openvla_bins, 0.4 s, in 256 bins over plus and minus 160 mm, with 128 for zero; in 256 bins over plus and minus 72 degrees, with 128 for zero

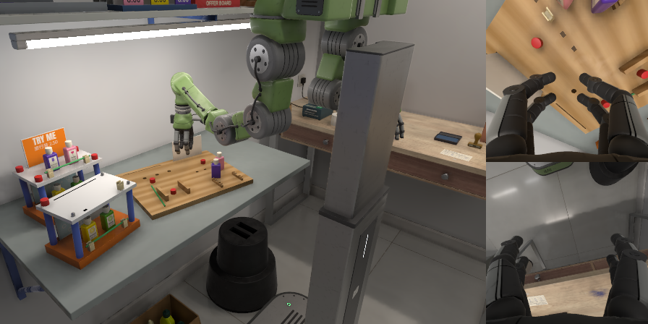R 631 -138 1578, -2 90 43, -60 -36 72, 126, tips 18 -74 147, 18 74 147, -18 74 147, -18 -74 147. L -231 -54 1395, -4 90 44, -7 43 -90, 34, tips 18 25 146, 18 -25 147, -18 -25 147, -18 25 147. Base. Camera 677, 2 -90 -44

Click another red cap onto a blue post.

128 128 128 128 128 128 255 128 128 128 128 128 128 128 128 128 128 128 128 160 136 182 126 152 139 69 128 128 128 128 128 128 128 128 128 128 128 128 128 128 128
